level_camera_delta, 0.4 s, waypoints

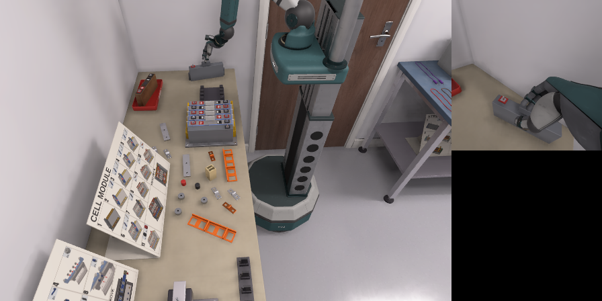R -126 808 1448, -41 90 -18, -24 8 97, 24, tips 15 27 124, 21 66 125, 4 66 125. Base. Camera 936, -1 74 67, 100 1 0

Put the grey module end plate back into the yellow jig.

R502506531509500502501t500500500i500501500 B500500500
